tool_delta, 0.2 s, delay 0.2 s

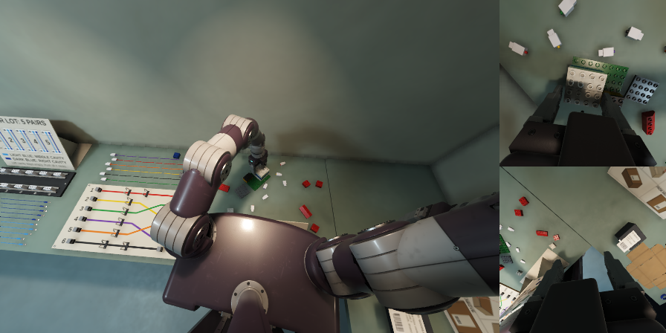R 468 522 90, 1 100 0, 75 -1 -66, 78. L 50 861 489, 8 99 -9, -71 0 -70, 74. Base. Head 12 60. Camera 926, 0 87 50, 100 0 0

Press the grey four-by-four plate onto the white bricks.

R513449500500500502500 L496508449501500493500 B500500500
